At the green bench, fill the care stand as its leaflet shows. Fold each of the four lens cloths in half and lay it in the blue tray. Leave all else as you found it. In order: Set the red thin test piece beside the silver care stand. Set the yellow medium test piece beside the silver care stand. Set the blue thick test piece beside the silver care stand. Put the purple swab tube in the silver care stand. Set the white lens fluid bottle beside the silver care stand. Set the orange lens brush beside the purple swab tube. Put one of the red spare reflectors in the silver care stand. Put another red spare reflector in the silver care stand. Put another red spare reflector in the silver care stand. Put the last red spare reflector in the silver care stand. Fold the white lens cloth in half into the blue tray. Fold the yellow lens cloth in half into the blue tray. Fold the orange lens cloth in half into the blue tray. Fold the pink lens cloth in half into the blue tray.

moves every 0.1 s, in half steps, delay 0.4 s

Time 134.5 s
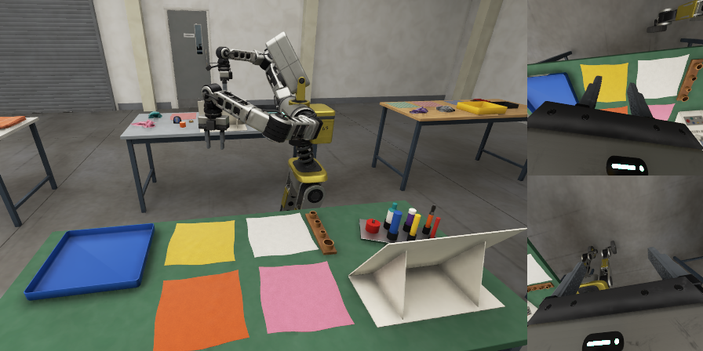C526 R441579664500600500485500599110e501536703 L447604522500600500599500484046e506572487

B570500501
B570500501
B569500501
B567500501
B564500501
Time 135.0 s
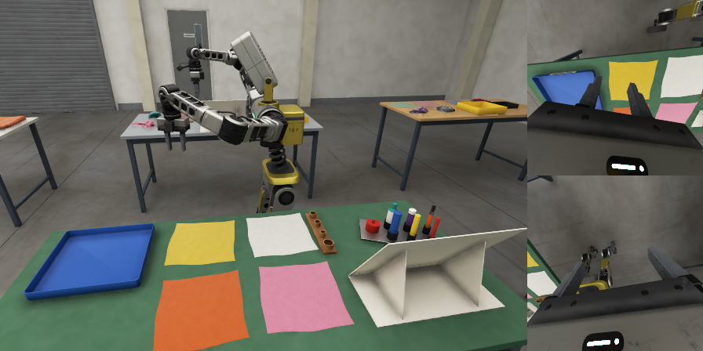C526 R403579658500600500484500599110e462536697 L409605516500600500599500484046e468572481

B561500501
B557500501
B553500501
B548500501
B542500501
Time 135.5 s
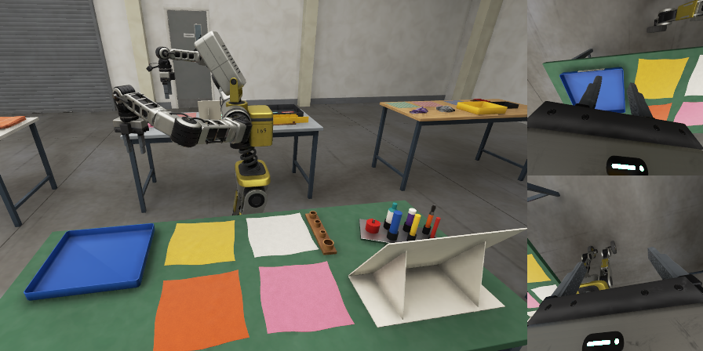C526 R366579652500600500484500599110e425536691 L373605509500600500599500484046e432572475

B536500500
B530500500
B523500500
B516500500
B509500500
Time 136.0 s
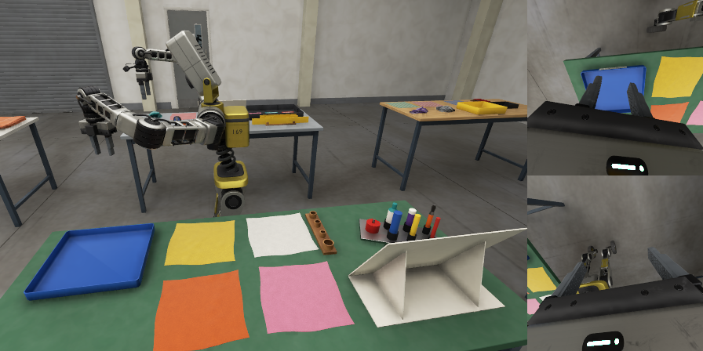C526 R342579648500600500484500599110e403536688 L349605505500600500599500485046e411572471

hold
hold
hold
B501500502
B502500507
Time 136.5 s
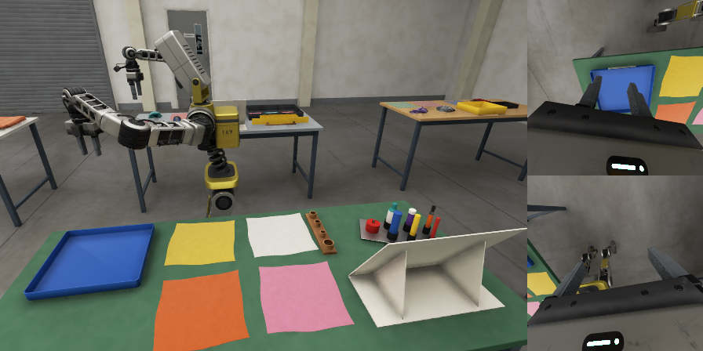C526 R333579646500600500484500599110e392536686 L340605504500600500599500485046e399572470

B502500512
B502500518
B503500523
B504500528
R499500498 L501500498 B504500534
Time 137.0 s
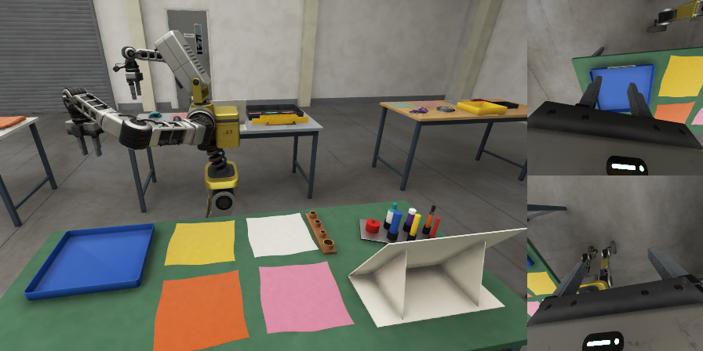C526 R332579645500600500482500598110e391536685 L341605502500600500599500486046e400572469

B504500539
B505500543
B506500548
B506501553
B507501557
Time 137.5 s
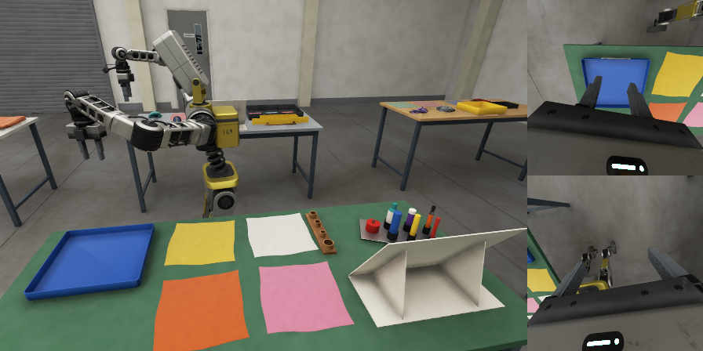C526 R324579630500600500470500596110e377536677 L350604490500600500600500498046e414572464

R501500498 B507500560
B508500564
L500500500 B508501568
B508501571
B508500574
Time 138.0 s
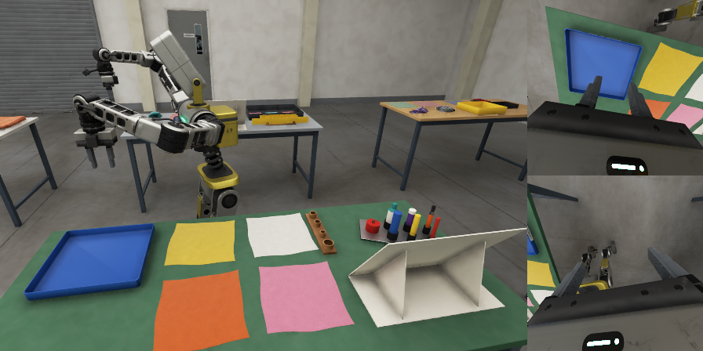C526 R314579604500600500451500587110e356536661 L370604472500600500598500519046e437572460

L502500501 B509500576
R500500500 B509501578
B510501580
B510501582
B510501583
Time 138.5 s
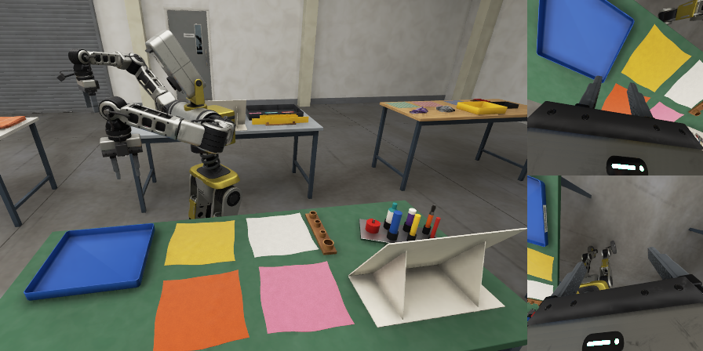C526 R310579567500600500429500570110e335536633 L400604456500600500589500546046e468572463

B509501583
B509500584
B510500584
B510501583
B510501582
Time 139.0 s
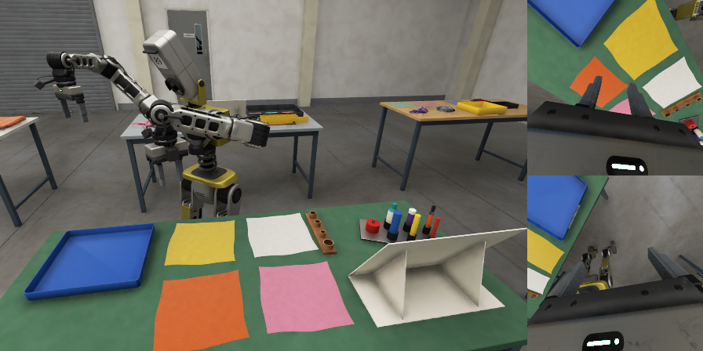C526 R319579525500600500410500544110e321536595 L439605448500600500570500571046e501572476

B510501582
B509501581
B509501579
B509500576
B509500573
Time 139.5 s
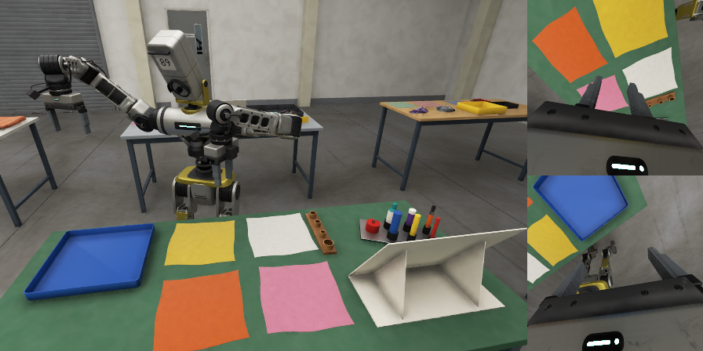C526 R337579490500600501401500517110e319536563 L474605451500600500547500589046e524572494

B508501571
B508501568
B508500565
B507500561
B506500557
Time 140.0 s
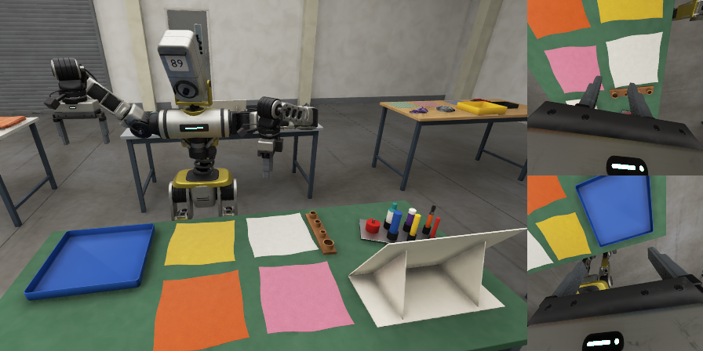C526 R369579461500600500401500484110e330536520 L511604468500600500516500599046e546572527

R498500501 B506500552
L500500500 B506500548
B505501544
B505501539
L500500500 B504500534
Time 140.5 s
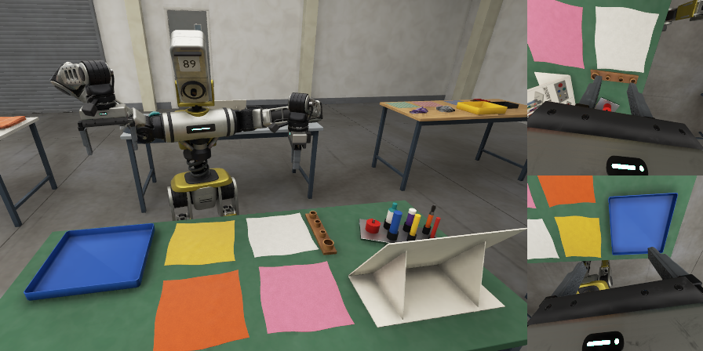C526 R394579448500600500407500464110e342536499 L532605484500600500494500600046e552572547

B503500528
R498500499 B503500523
L498500499 B502500518
R498500499 B501500513
B501500507
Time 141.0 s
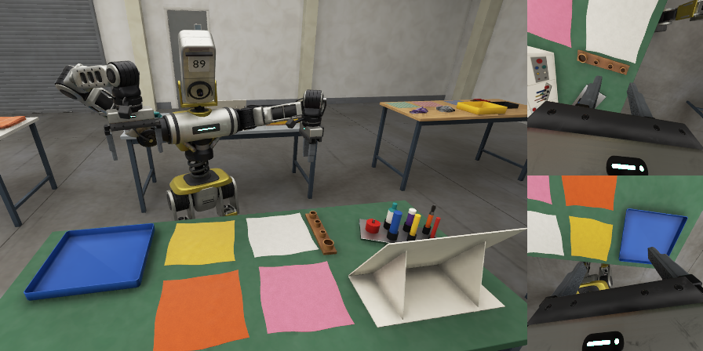C526 R415579441500600500414500449110e356536482 L545605500500600500478500598046e555572568

hold
R500500500
hold
hold
hold
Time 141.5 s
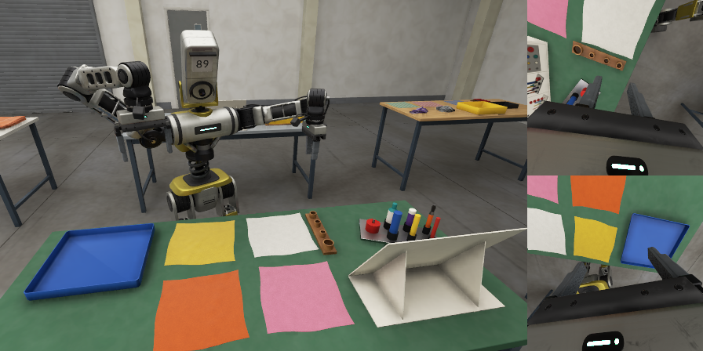C526 R420579440500600500416500445110e360536478 L547605504500600500474500597046e555572572

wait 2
R500500500501502498500
R500498500500506494500
R502496499499510489500
R502494499500514484500e481504509
R505492497502518478500
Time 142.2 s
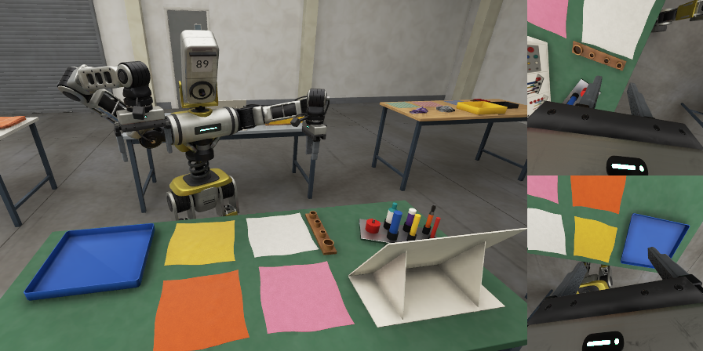C526 R420579440500600500416501446110e360536478 L547605504500600500474500597046e555572572

R507490498501522471500e468512512
R507486498503524468500e463516515
R511480499506528462500e459522514
R514476495510532457500e455526515
R514470495513534452500e452532516
